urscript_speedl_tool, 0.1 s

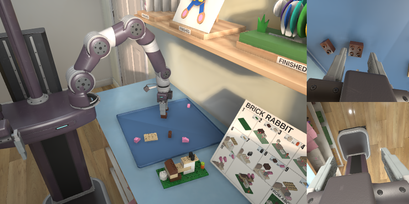R -464 482 487, 0 100 0, -90 0 -43, 94. L 25 688 1032, 0 100 0, -24 0 -97, 46. Base. Camera 742, -2 52 85, 100 5 0

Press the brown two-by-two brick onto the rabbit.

speedl(in_tool([0.000, 0.000, 0.000, 0.00, 0.00, 0.00]), a=5) # right
rq_move(0) # right
speedl(in_tool([-0.001, -0.005, 0.006, 0.00, 0.00, 0.00]), a=5) # left
rq_move(129) # left
set_base([0.000, 0.000, 0.00])
